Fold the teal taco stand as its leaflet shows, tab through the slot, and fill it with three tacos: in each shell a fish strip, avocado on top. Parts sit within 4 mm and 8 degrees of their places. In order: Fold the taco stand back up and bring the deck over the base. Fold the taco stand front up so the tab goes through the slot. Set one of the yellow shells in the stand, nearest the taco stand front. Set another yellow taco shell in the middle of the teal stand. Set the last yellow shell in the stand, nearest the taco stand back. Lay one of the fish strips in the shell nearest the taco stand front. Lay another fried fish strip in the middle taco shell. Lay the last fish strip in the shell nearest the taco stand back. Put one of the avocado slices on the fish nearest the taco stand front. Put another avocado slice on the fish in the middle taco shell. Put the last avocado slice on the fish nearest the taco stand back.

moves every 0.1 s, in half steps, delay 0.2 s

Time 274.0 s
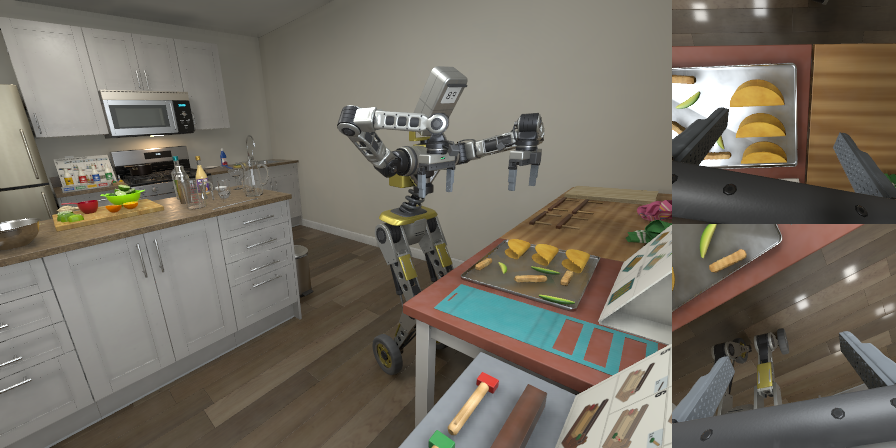C516 R579553499500600500413500451110e514492531 L662558523500600500587500549110e700517583

hold
B500500498
B500500492
B500500483
B500500474
R498500500 L498500500 B500500466
B500500459
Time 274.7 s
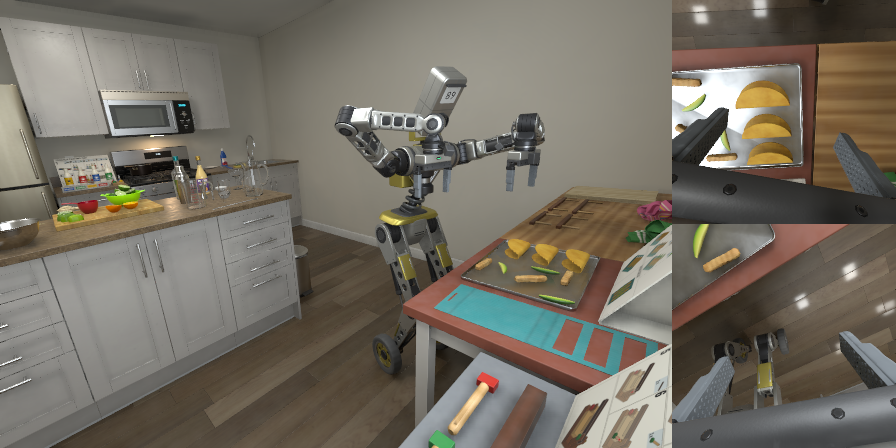C516 R574553500500600500411500454110e512492533 L658558520500600500589500546110e699517580

B500500452
R498500500 L498500498 B500500445
B500500439
B500500434
B500500430
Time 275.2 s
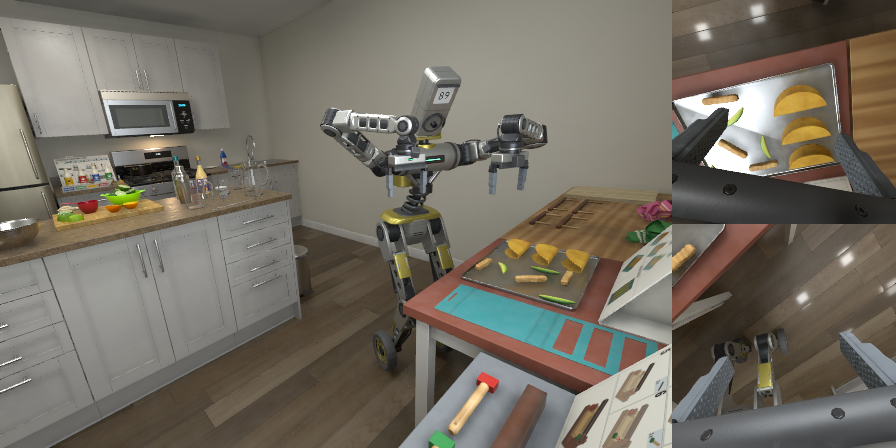C516 R553553505500600500404500471110e499492548 L640558510500600500596500529110e691517563

B500500426
B500500423
B500500420
R500500502 B500500419
B500500419
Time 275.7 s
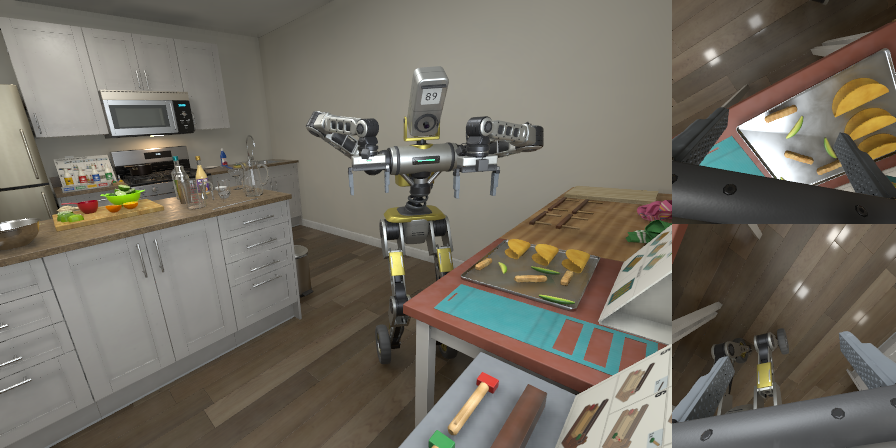C516 R524553521500600500400500499110e484492577 L608558502500600500600500501110e672517538

B500500420
B500500421
B500500423
B500500427
B500500431
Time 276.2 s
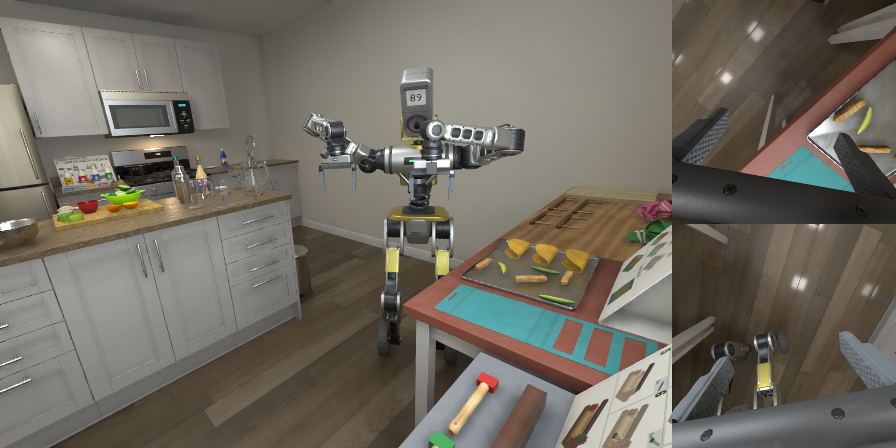C516 R498553547500600500405500530110e477492613 L572558503500600500595500470110e644517518

B500500435
B500500441
B500500447
R500500498 B500500454
B500500461
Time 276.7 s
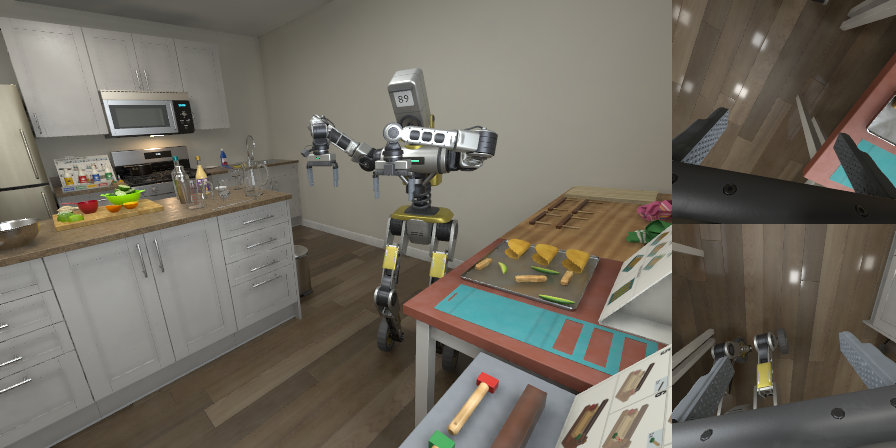C516 R483553574500600500415500553110e480492643 L544558512500600500585500447110e617517508

L502500500 B500500468
B500500476
B500500485
R502500498 L502500498 B500500494
B503500499
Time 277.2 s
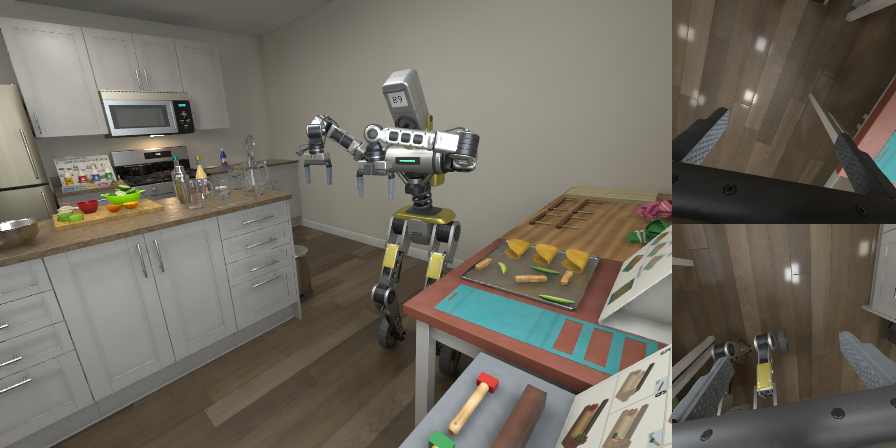C516 R479553587500600500422500563110e485492659 L532558519500600500578500437110e602517506

B510500500
B518500500
B526500500
B534500500
B541500500
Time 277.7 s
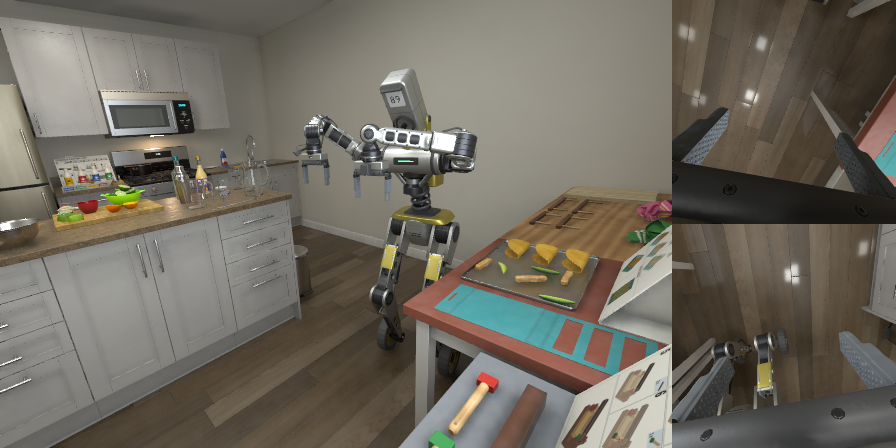C516 R475553584500600500423500563110e482492657 L528558515500600500577500437110e598517503

B547500500
B552500500
B557500500
B562500500
B565500500
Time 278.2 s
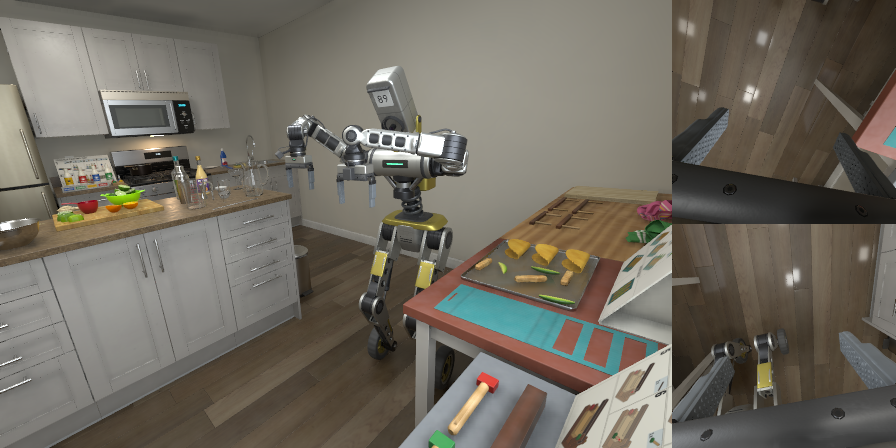C516 R459553565500600500423500563110e468492639 L512558496500600500577500437110e583517485

B568500500
B569500499
B570500499
B569500500
B568500500
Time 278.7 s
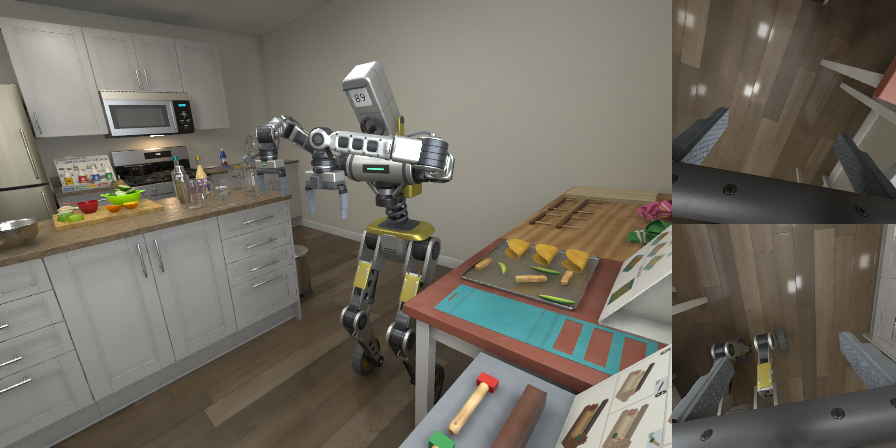C516 R438553539500600500423500563110e445492610 L491558470500600500577500437110e560517456

R500500500 B566500500
B562500500
B558500500
B554500500
B548500500
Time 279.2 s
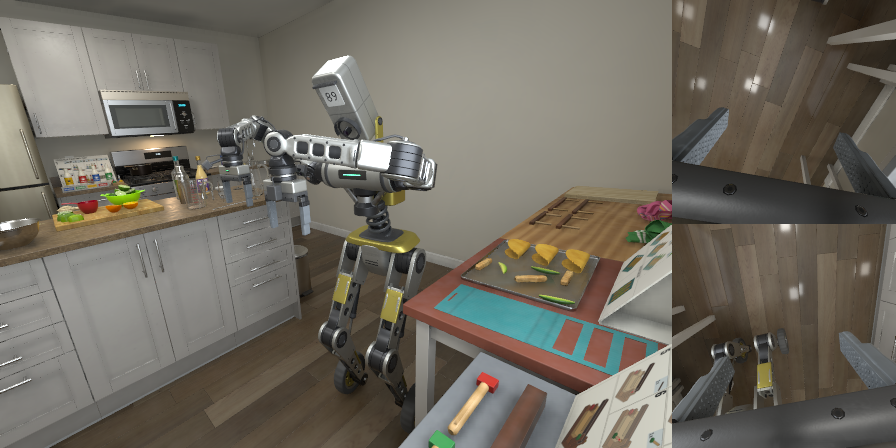C516 R414554510500600500423500563110e421492582 L467558441500600500577500437110e536517428

B542500500
B535500500
B527500500
B520500500
B512500500
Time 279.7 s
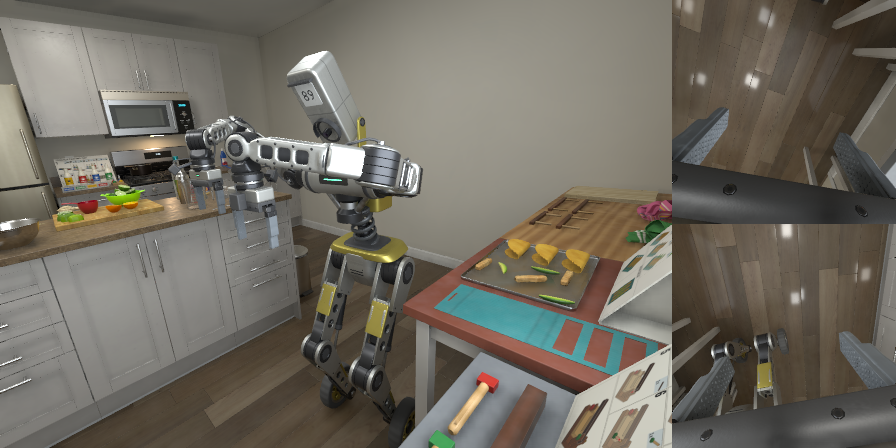C516 R398554490500600500423500563110e405492562 L451558421500600500577500437110e520517408

hold
B500500504
B499500510
B500500517
B501500523
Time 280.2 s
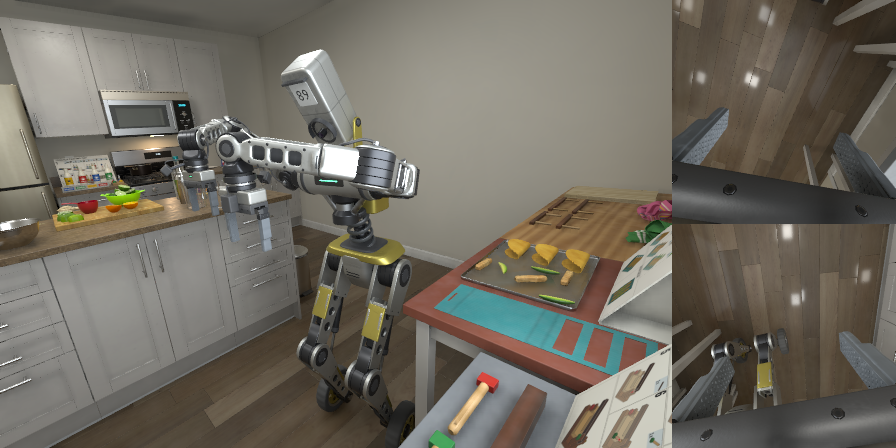C516 R395553486500600500422500563110e401492557 L447558417500600500578500437110e517517403

R500500498 B501500529
B500500536
L502500498 B500500542
B500500547
B500500553
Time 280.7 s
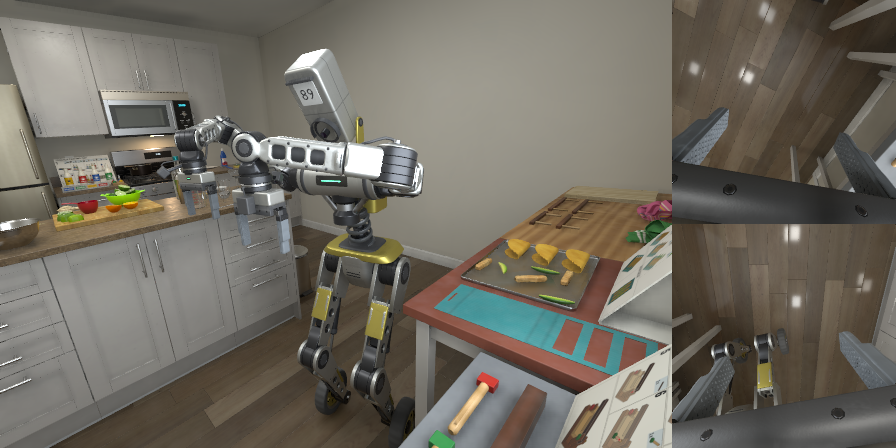C516 R399554472500600500416500554110e397492546 L459558410500600500584500446110e528517405

B500500558
B500500562
R502500498 B500500566
B500500570
B500500574
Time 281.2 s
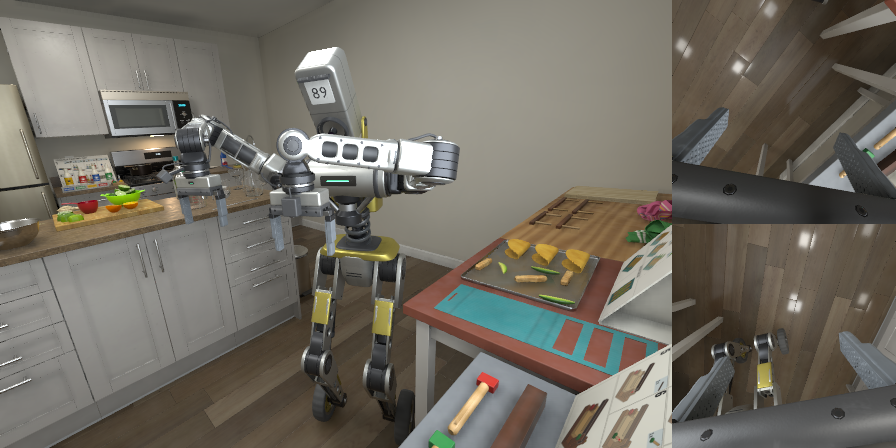C516 R409554452500600500407500537110e393492522 L480558402500600500593500463110e551517411

B500500577
B500500579
L502500500 B500500581
B500500582
B500500583
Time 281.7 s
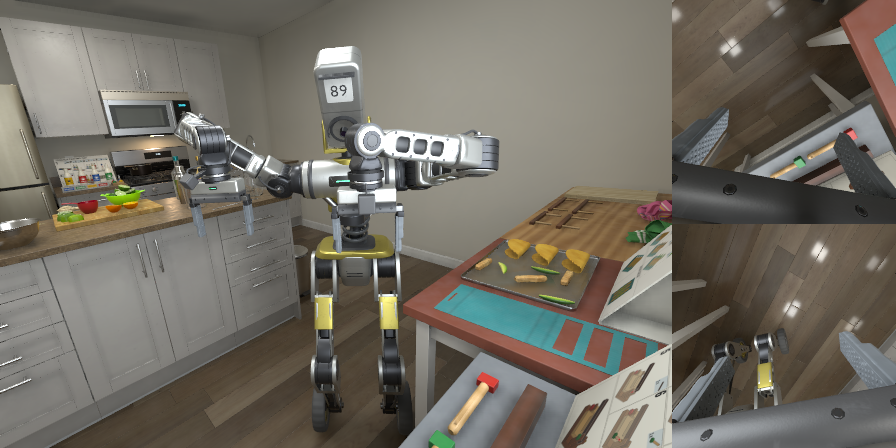C516 R431554425500600500400500509110e396492488 L513558399500600500600500491110e579517427

B500500583
B500500583
B500500582
B500500581
B500500579
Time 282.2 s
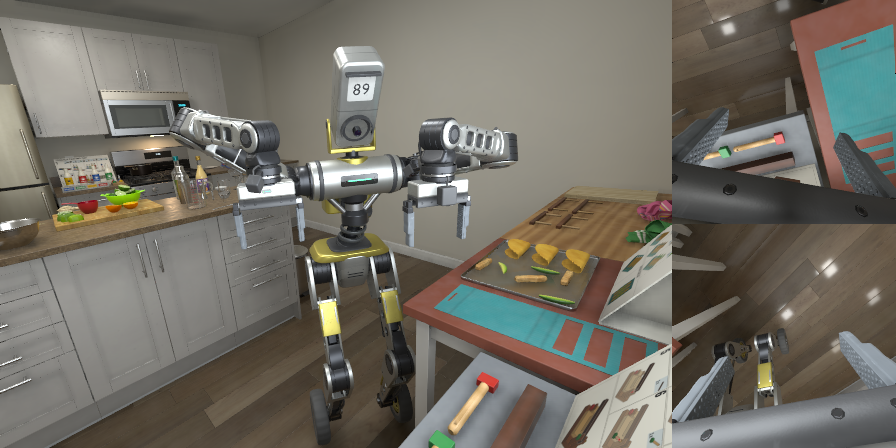C516 R467554404500600500404500474110e411492454 L554558407500600500596500526110e603517453

B500500577
B500500574
B500500570
L498500500 B500500566
B500500562
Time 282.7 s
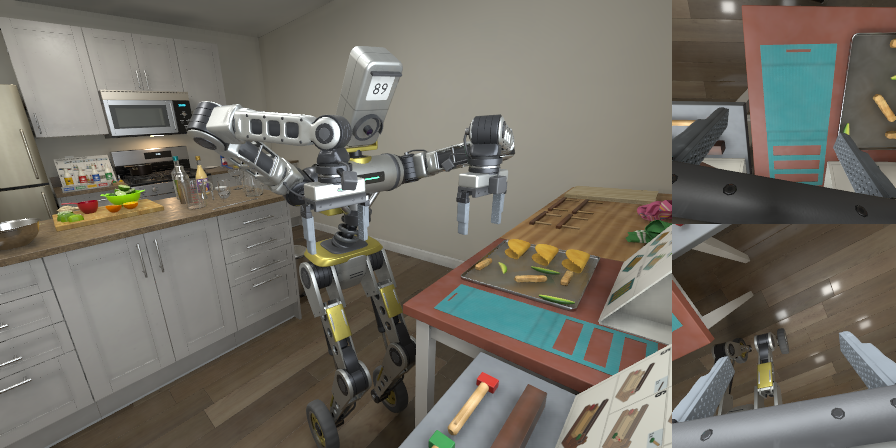C516 R499554396500600500414500449110e433492427 L581558423500600500586500551110e617517484

B500500558
B500500553
R498500500 B500500548
B500500542
B500500536
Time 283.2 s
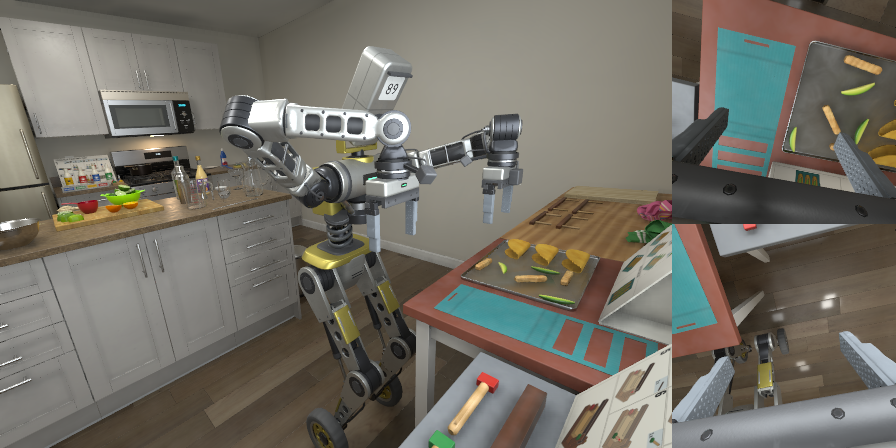C516 R529554397500600500430500429110e456492411 L602558443500600500570500571110e621517509

B500500530
L500500498 B500500524
B500500517
R498500498 L498500498 B500500510
hold
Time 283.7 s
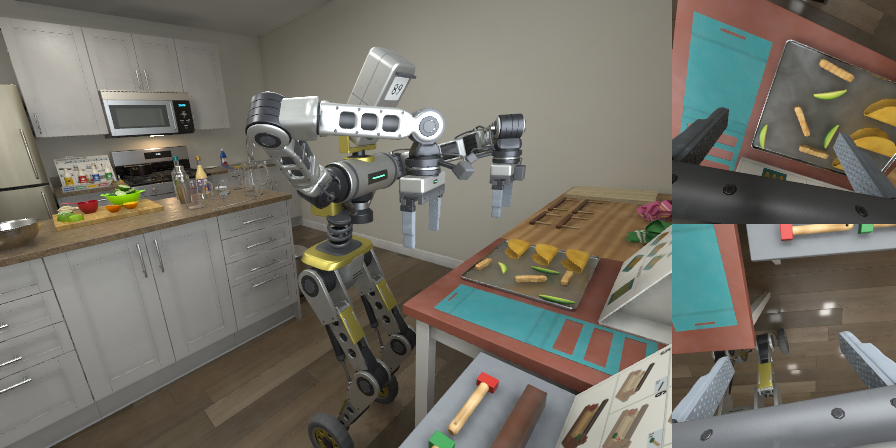C516 R542554400500600500439500421110e470492405 L610558455500600500561500579110e621517524

hold
hold
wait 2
R498500498
R496498492500504498500
R491496482500508496500
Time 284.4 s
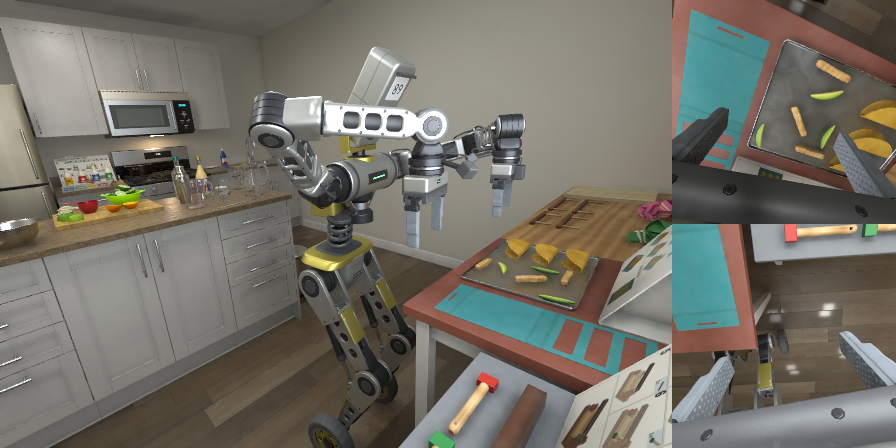C516 R543554401500600500440500420110e472492404 L610558456500600500560500580110e621517526

R485494475500510496500
R479494469500514494500e472508503
R475494461502518492500e464510505
R468494455504520490500e458518503
R464498453504522490500e454526504
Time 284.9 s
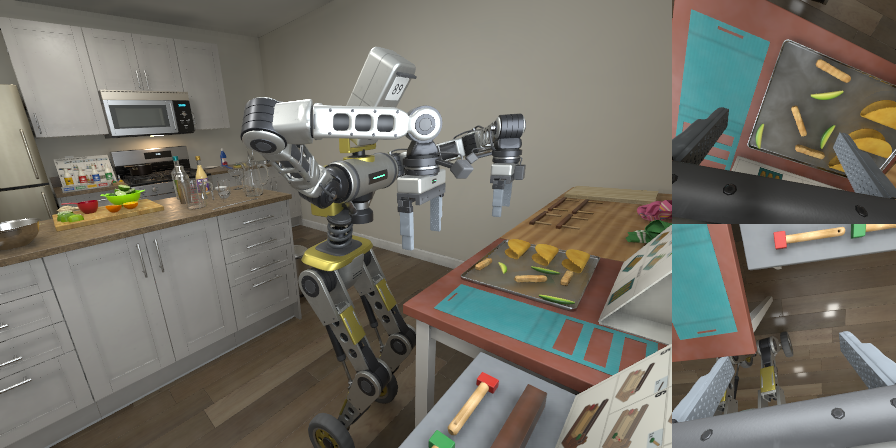C516 R540552395504600500433502425110e467494404 L610558456500600500560500580110e621517526

R460502451504524488500e452532504
R456508449506526486500e450540502
R456516451510526486500e452548500
R458524453512526486500e456554500
R462534457514524486500e462560497
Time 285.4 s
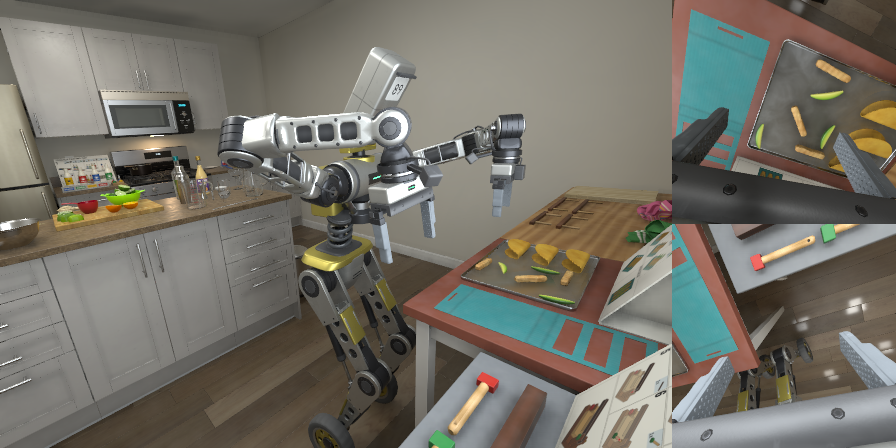C516 R530552382516599502420514442110e454502405 L610558456500600500560500580110e621517526

R469544465516522485500e468568495
R477552473518520487500e476574493
R491560480520516487500e490576488
R508566488520512487500e501580484
R524568497520508489500
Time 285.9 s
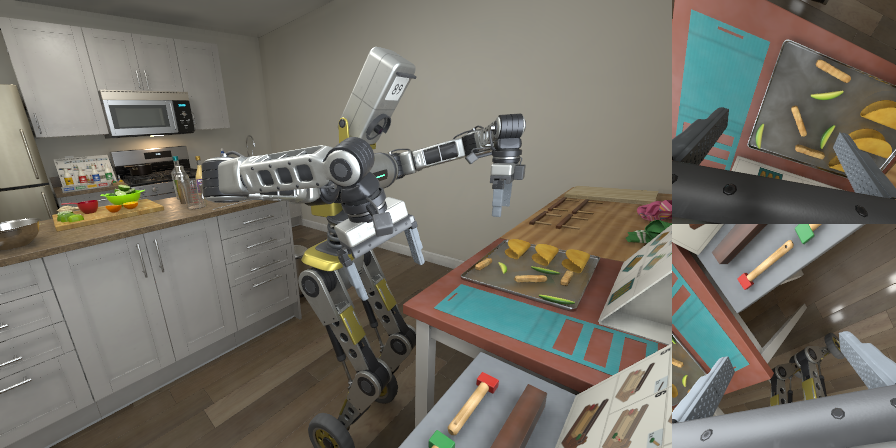C516 R521563371531594512412533465110e444520404 L610558456500600500560500580110e621517526

R540568507520502491500e527578477
R555568514520496493500e543576474
R571562522518492495500e555564474
R581556529514488500500e565550474
R587548537510486502500e573542475
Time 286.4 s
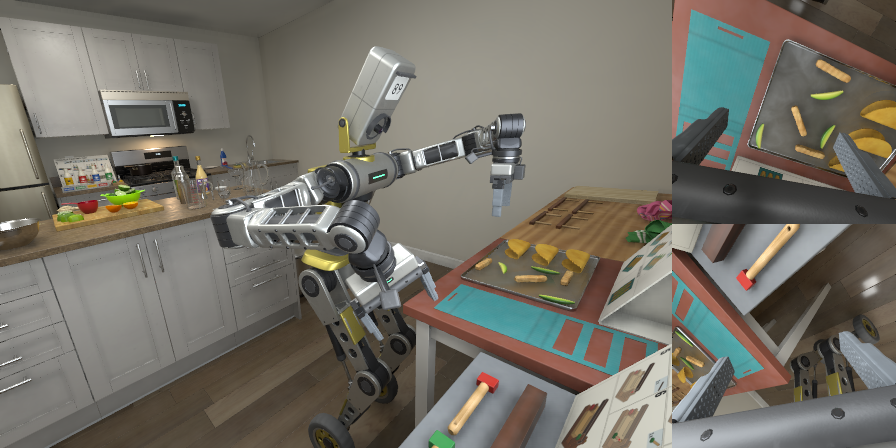C516 R529581371540587528415547477110e449542399 L610558456500600500560500580110e621517526

R589538541504482504500e579530477
R590530543500480506500e585520479
R587520541496480508500e587504481
R581514539492478510500e588492485
R575506535488478510500e588482489
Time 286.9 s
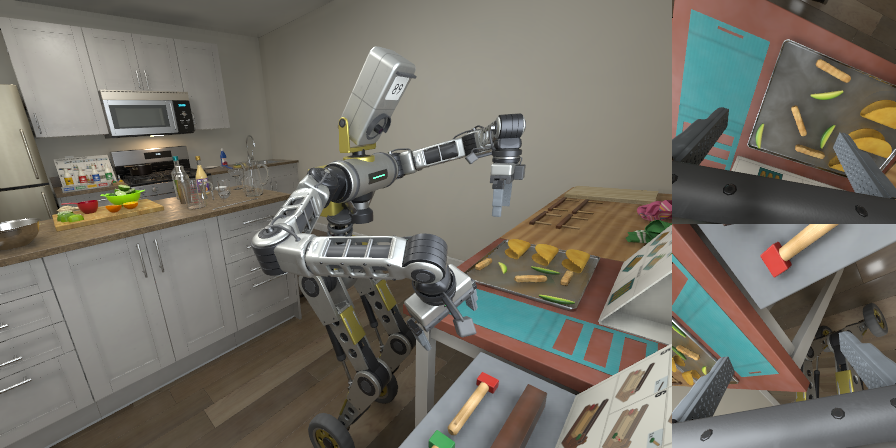C516 R550593380534585540417547469110e471552392 L610558456500600500560500580110e621517526

R569500530484480511500e582472493
R561494524480482511500e578468497
R555488518478484511500e572462501
R546486510476486511500e566460506
R540482505476486511500e560454508
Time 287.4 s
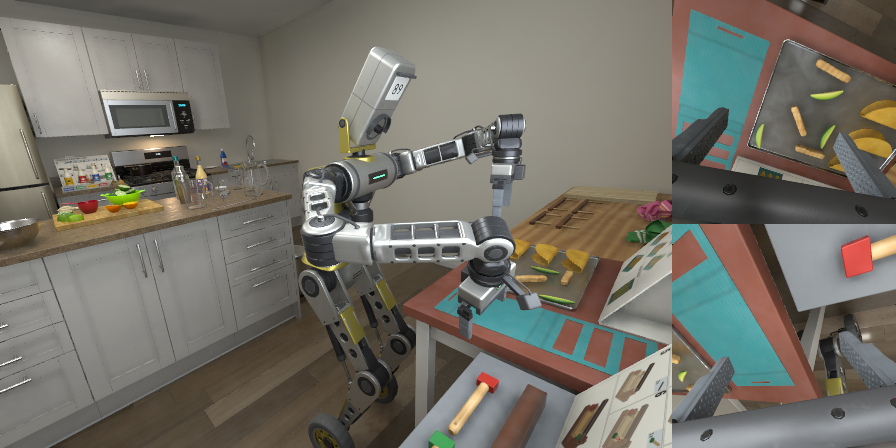C516 R573595391515593535422533447110e495547390 L610558456500600500560500580110e621517526

R532480501476488509500e550456508
R528478495476492507500e540464511
R524478493478494507500e534464513
R518484493482494507500e526472511
R514484494486496504500e522474509
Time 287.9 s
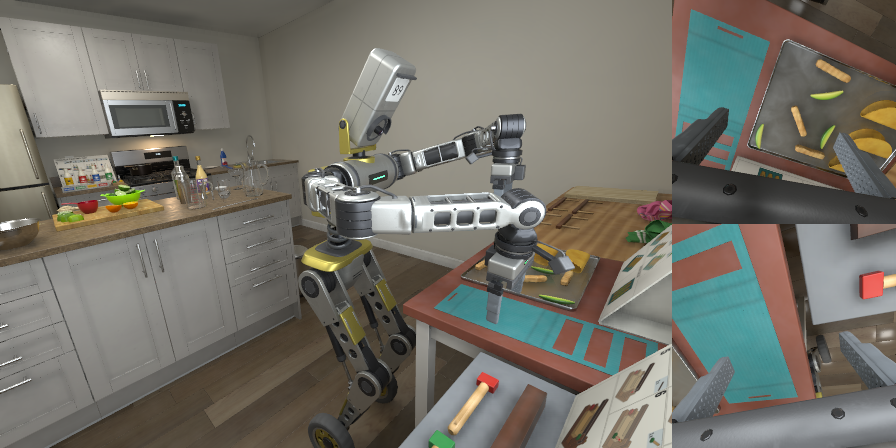C516 R584590392504599514427512433110e510535392 L610558456500600500560500580110e621517526

R510486496490498502500
R506492498492498502500
R504496498
hold
hold
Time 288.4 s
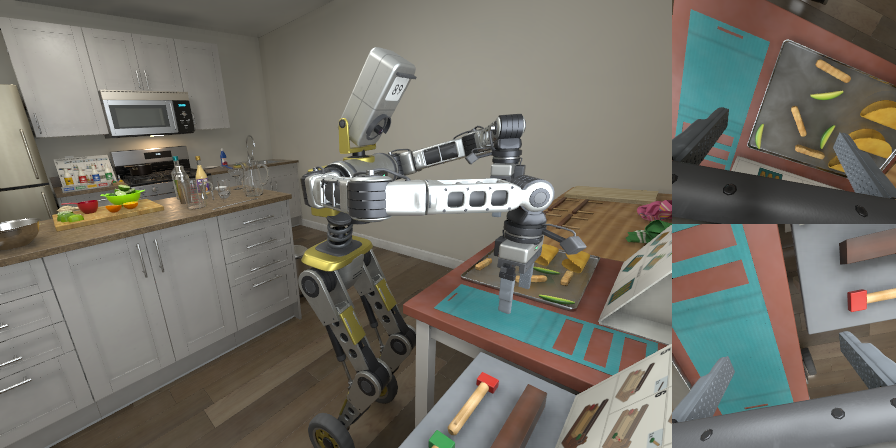C516 R587586391499600501429500429110e516529395 L610558456500600500560500580110e621517526

hold
R510518492500500500460 L503516480496502494460
R519538481500500500460 L509534460490502490460
R529560469500500500460 L514554437485504484473
R535568465500500500460 L517564423483506481500
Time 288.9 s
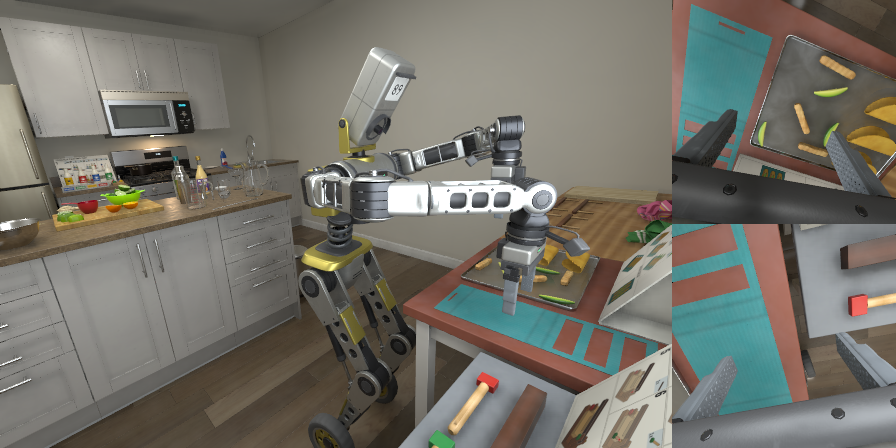C516 R589588389499600501429500429088e517530395 L610560453503600498561500579078e621517525

R529560471500500500465 L517570417481506479500
R521544477 L519570415479506479500
R512522488 L517568415479506477500
L517568415479506477500
R500500500 L517568415479506479500
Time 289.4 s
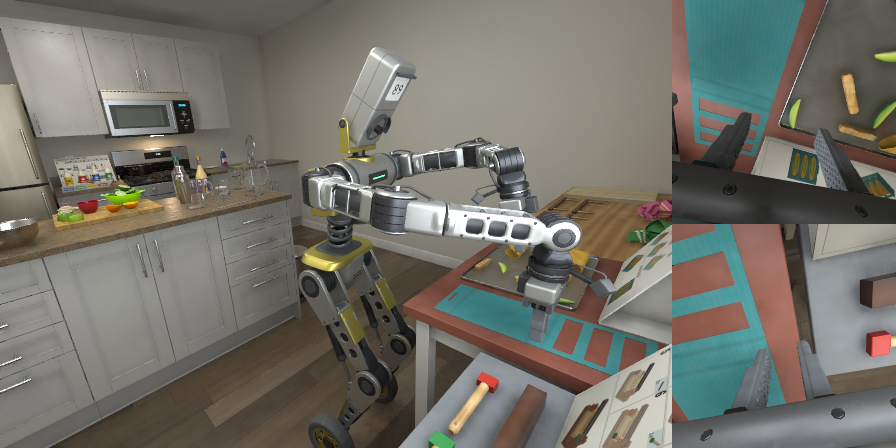C516 R596603382499600501429500429028e527539401 L616578432520596481565501576066e617525514

L517568415479504479500
L517566417479504477500
L515562419479506479500
L514550433483506483500
L510536454488504486500
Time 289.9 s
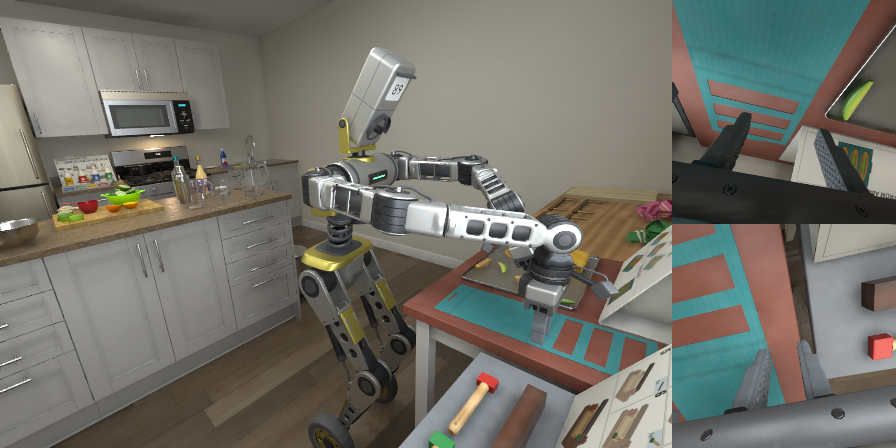C516 R596603382499600501429500429028e528539401 L620597409538585463569500572066e608537501

L505518476
L502506492
hold
hold
R502502502 L506516496
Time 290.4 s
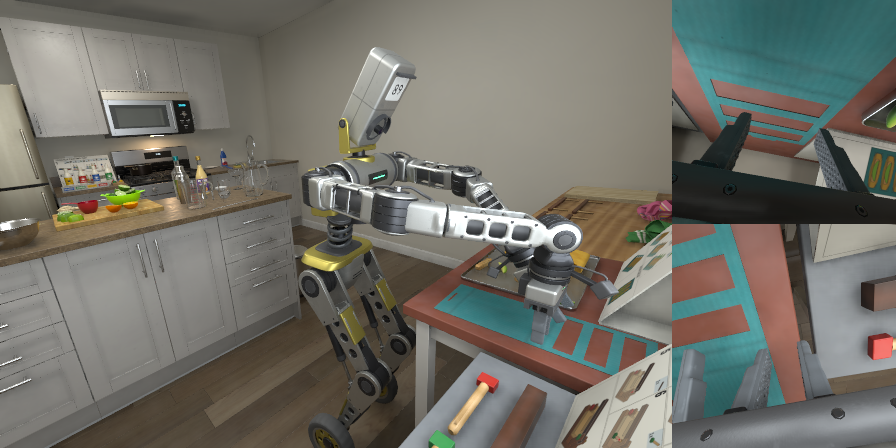C516 R596603382499600501429500429028e528539401 L622604400543579457571500571066e601544494

R504502502 L512532490
R504502502 L512536490
R502502502 L508532492
R504504504 L504522496
R506504504 L496516504
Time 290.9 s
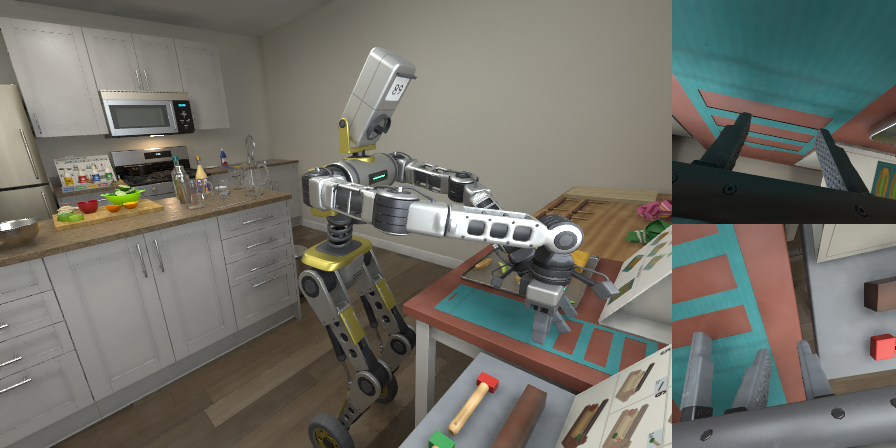C516 R597604382499600501429500429028e528539401 L624610399543579457571500571066e597548492

R506504504 L485508517
R506504506 L471506529
R508506506 L461506537
R508506506 L461506541
R510506506500500498500 L461506541
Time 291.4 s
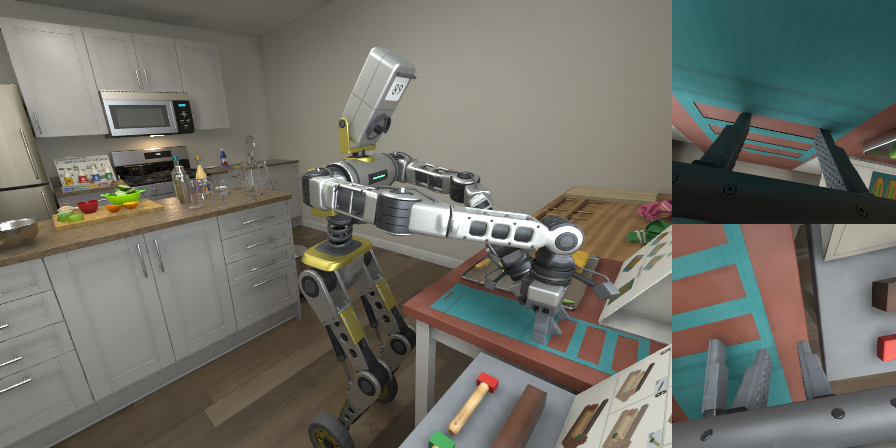C516 R598605384499600501429500429028e530540402 L620612402544578456571500571066e600548494

R510508508 L461506539
R510508508 L463506535
R508508506 L469504533
R508508506 L479492525502498502500
R506508506 L487480522
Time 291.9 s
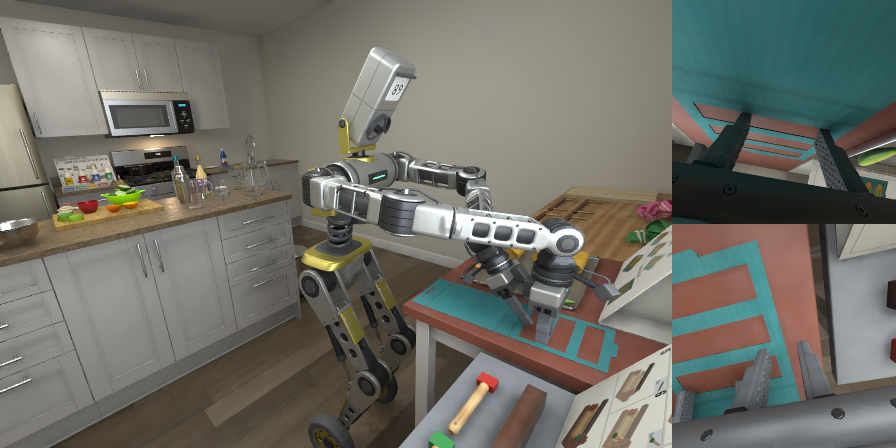C516 R601607386500600501429501429028e532541404 L611612411544578455571500570066e607545500

R504508504 L483480537
R502508500 L478490555
R502508500 L480502551
R500506500 L485512535
R500506500 L491516516
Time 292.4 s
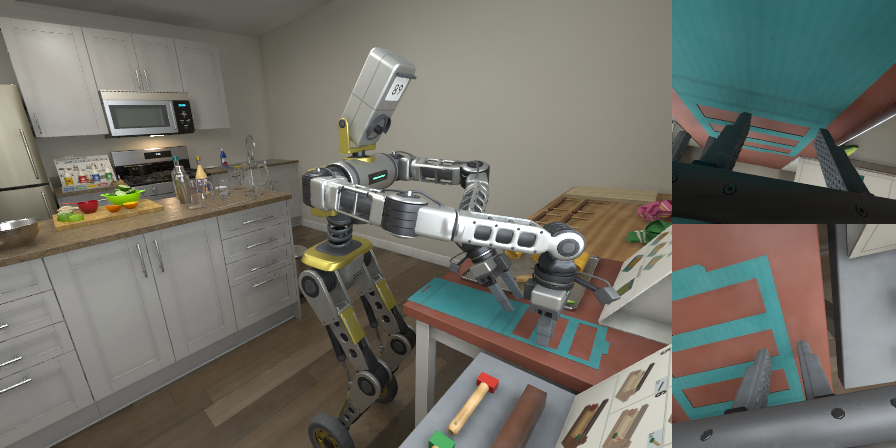C516 R602609386500600501429501429028e534542406 L605609422544578456570500571066e612541506

R500506500 L498516506
R500506500 L500516500
L500514500
L500514500
hold
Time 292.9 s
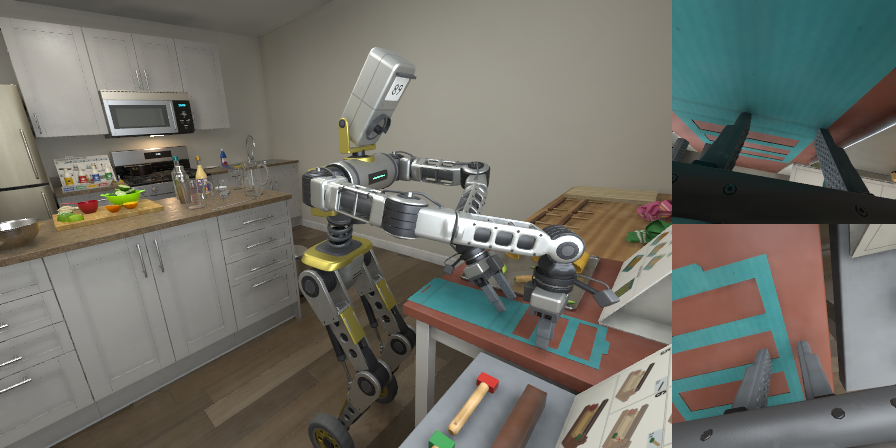C516 R602610387500600501429500429028e534543406 L604612425544578456570500571066e613542508

hold
L500514500
hold
R502502498
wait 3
R502510498500498502500
R504518498500496502500
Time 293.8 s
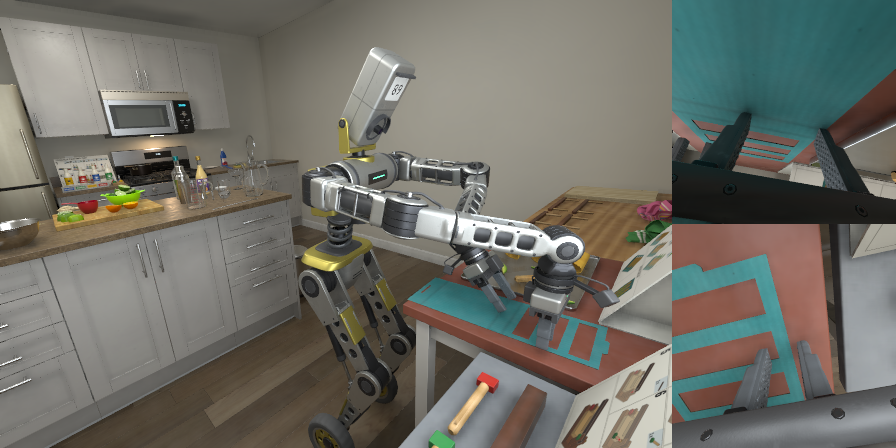C516 R602611386500600501429501429028e534543406 L604612425545578456570500571066e613543507

R504520498
R502516498
hold
hold
R500508500500500502482
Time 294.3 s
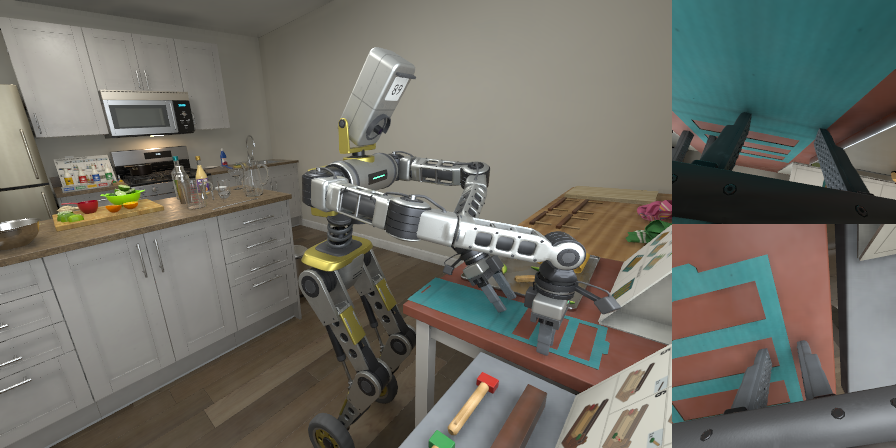C516 R603614386499600501431500428028e536545408 L604612425545578456570500571066e613543507

hold
hold
hold
hold
hold
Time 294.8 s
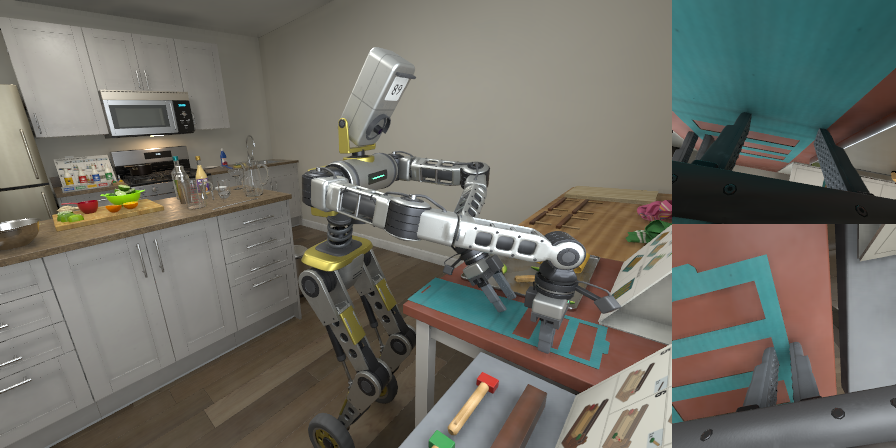C516 R603614386499600500431500428014e536545408 L604612425545578456570500571066e613543507

R500496500
R500482500
R498466502
R496456504500500498500
R490452508492500492500
R486448512483500485500
R481450517481500479500
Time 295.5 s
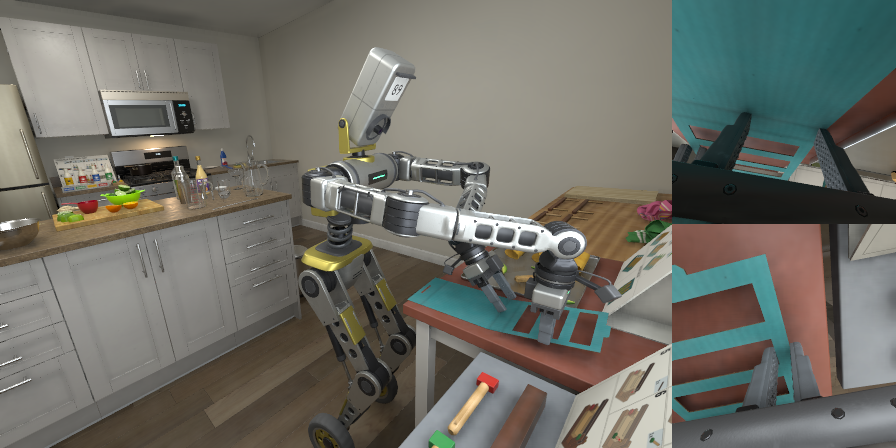C516 R602609387499600500431499428015e534542406 L604612425545578456570500571066e613543507

R477456521479500477500
R475462525475500477500
R473470527475500477500e439468478
R473476527477500477500
R471482529477500477500
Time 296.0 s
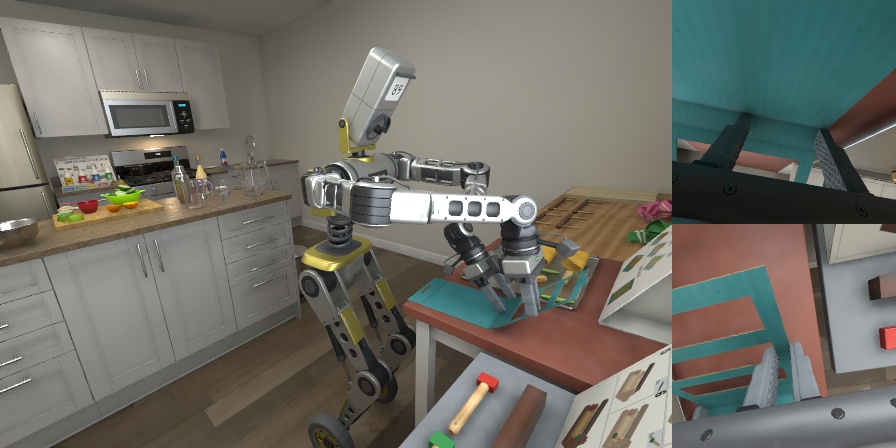C516 R597594392520596479430499428015e515532394 L604612425544578456570500571066e613543507

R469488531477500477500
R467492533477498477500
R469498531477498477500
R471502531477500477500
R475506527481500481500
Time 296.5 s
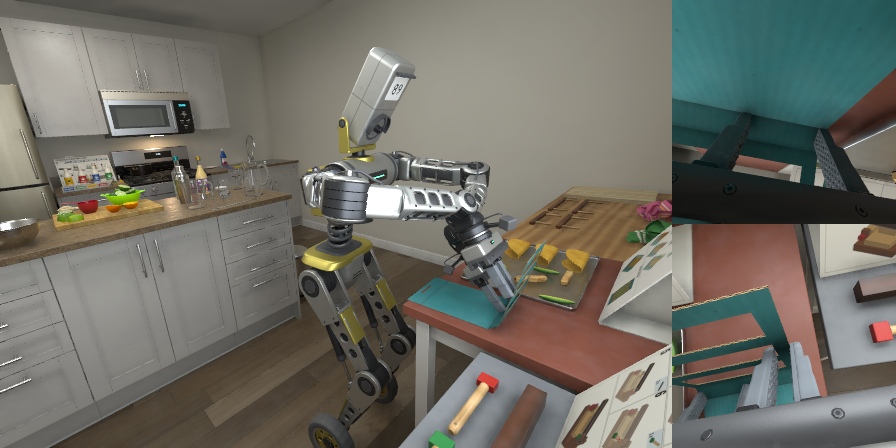C516 R589588400543580458430499428015e503529390 L604612425544578456570500571066e613543507

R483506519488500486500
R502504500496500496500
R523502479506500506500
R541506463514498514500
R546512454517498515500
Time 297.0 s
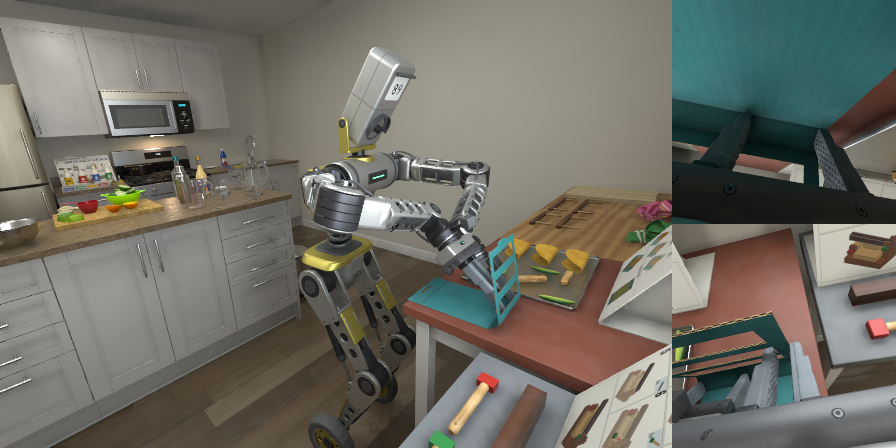C516 R583589405554566447430500428014e500532390 L604612425544578456570500571066e613543507

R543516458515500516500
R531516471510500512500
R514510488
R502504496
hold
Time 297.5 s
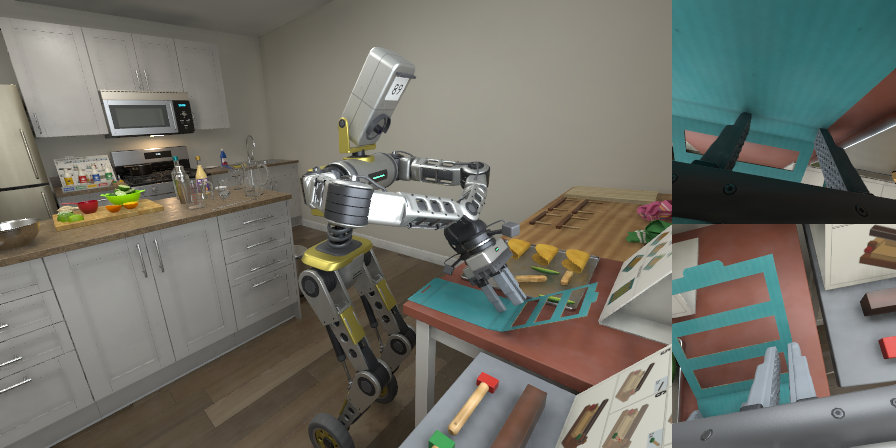C516 R594592395545578456431500428010e505531391 L604612425544578456570500571066e613543507

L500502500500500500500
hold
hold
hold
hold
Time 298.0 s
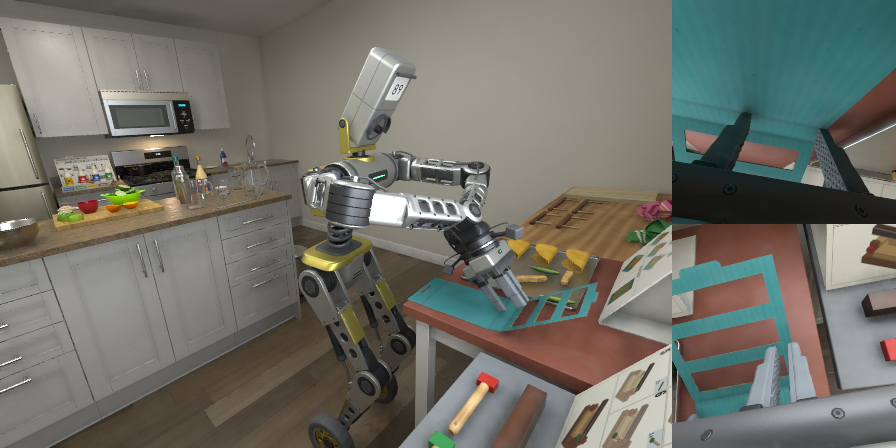C516 R594592395545578457431500428010e505531391 L604612425545578456571500571066e613542507

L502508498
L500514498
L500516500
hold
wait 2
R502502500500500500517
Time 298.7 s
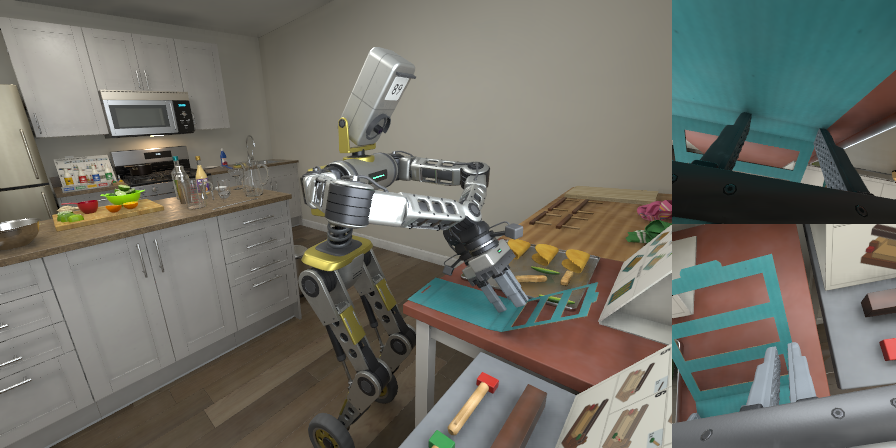C516 R594592395545578457431500428010e505531391 L604612425545577455570500571066e613543507

hold
hold
hold
R494494496502500500500 L496504504
R480482495502498498500 L490484510
R481484485506494492500 L471470523504500504500
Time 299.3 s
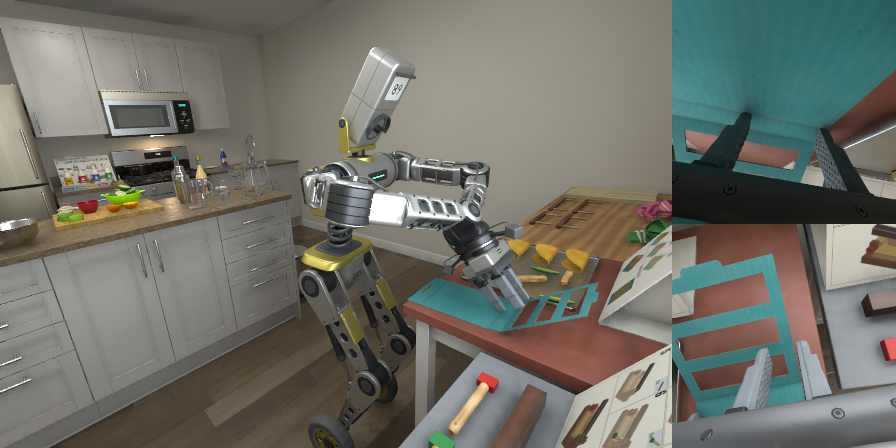C516 R594592395545578456431500428027e505531391 L604612425545577455570500571066e613543507

R499500474513488480500 L443466538506500506500
R515518463519484473500 L422480549510500510500
R519520457521482469500 L414492553510498512500
R519518459521482469500 L412496555510498512500
R517518461521484469500 L412498557512498512500
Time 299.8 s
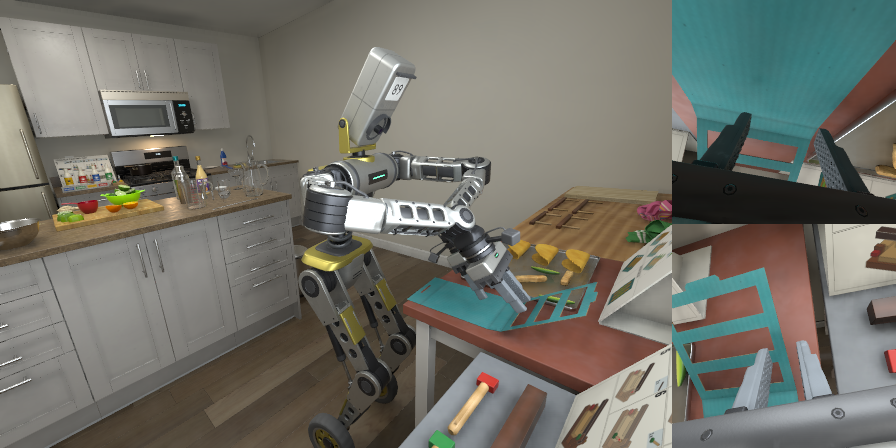C516 R593591389558575468438515423027e493533389 L592606433541582459571500571066e614539508

R515516467517486473500 L412498555512500512500
R509510476511490482500 L414498553512500510500
R506502486506494488500 L429510542510500508500
R504500494 L459530525506500506500
L482538513
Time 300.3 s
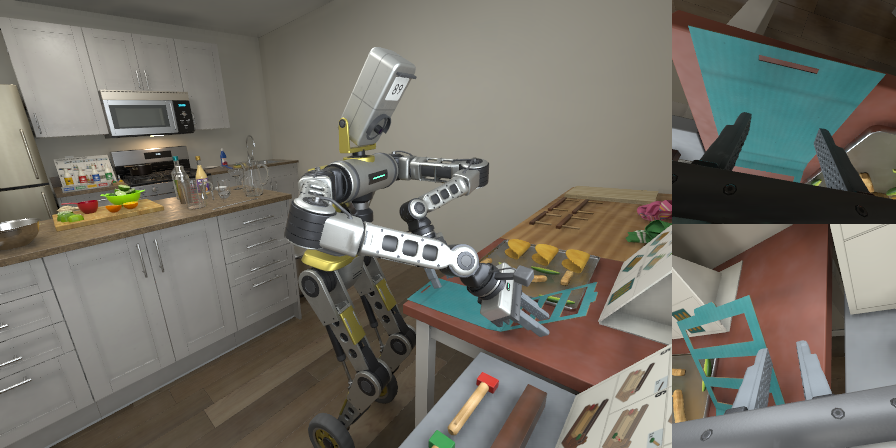C516 R597596380578562490456542421027e486538388 L568605448532589468570500572066e610539503

L494530504
L500522500
L500518498
L500514500
hold
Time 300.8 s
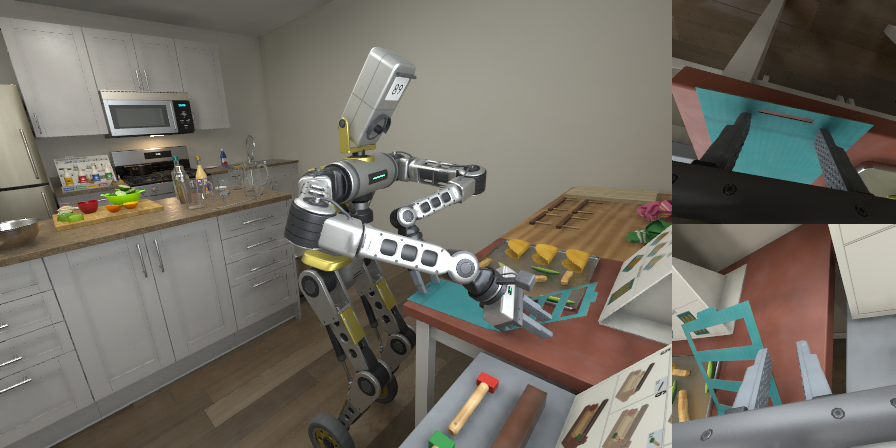C516 R597596379579560491458544421027e486538388 L562612452530591471570500572066e607544500

R500502498
hold
hold
R510518496500500500490
R520534493
R534540493
